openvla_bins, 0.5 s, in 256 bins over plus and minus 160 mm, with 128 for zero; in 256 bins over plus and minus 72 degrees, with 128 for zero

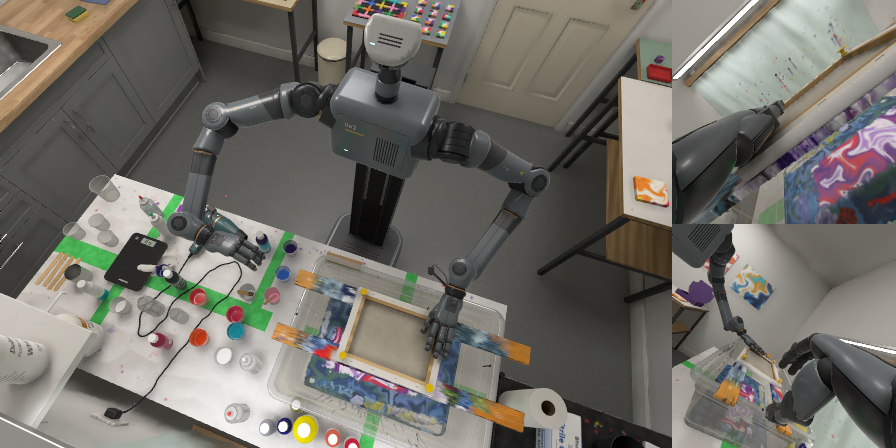R -251 102 1068, 57 59 57, 71 0 -70, 55, tips 17 11 124, 27 82 125, 6 83 125, -16 82 121. L 314 346 1144, -18 79 58, 31 -51 80, 28, tips 58 -103 74, 33 -143 97, 6 -153 101, -22 -144 97. Base. Camera 1365, 1 -46 -89

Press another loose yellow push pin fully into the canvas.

128 128 128 128 128 128 145 128 128 128 128 128 128 128 128 128 128 128 128 128 131 134 128 128 128 76 128 128 128 128 128 128 128 128 128 128 128 128 128 128 128
